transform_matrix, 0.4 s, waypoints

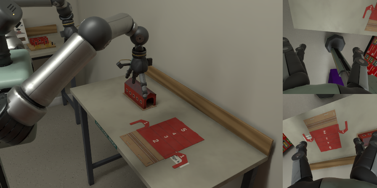R 558 42 1160, 0 0 -100, 0 100 0, 126, tips 0 -76 145, 23 103 129, 0 74 147, -23 103 129. L 348 464 1197, 13 -14 -98, 24 -96 16, 126, tips 0 76 145, 23 -102 129, 0 -74 147, -23 -102 129. Base. Camera 203 -949 1711, 30 82 -48, 94 -34 1
right matrix: -1.000 0.000 -0.002 0.558 0.000 1.000 -0.002 0.042 0.002 -0.002 -1.000 1.160; gripper: 0.126; thumb: 0.000 -0.076 0.145; index: 0.023 0.103 0.129; middle: 0.000 0.074 0.147; ring: -0.023 0.103 0.129
left matrix: 0.963 0.236 0.127 0.348 0.253 -0.958 -0.137 0.464 0.089 0.164 -0.982 1.197; gripper: 0.126; thumb: 0.000 0.076 0.145; index: 0.023 -0.102 0.129; middle: 0.000 -0.074 0.147; ring: -0.023 -0.102 0.129
base: 0.000 0.000 0.000

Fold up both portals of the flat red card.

right matrix: -1.000 0.000 -0.001 0.558 0.000 1.000 -0.001 0.042 0.001 -0.001 -1.000 1.160; thumb: 0.000 -0.075 0.145; index: 0.023 0.103 0.128; ring: -0.023 0.103 0.128
left matrix: 0.919 0.341 0.197 0.347 0.382 -0.893 -0.237 0.464 0.095 0.293 -0.951 1.157
base: 0.000 -0.001 0.000
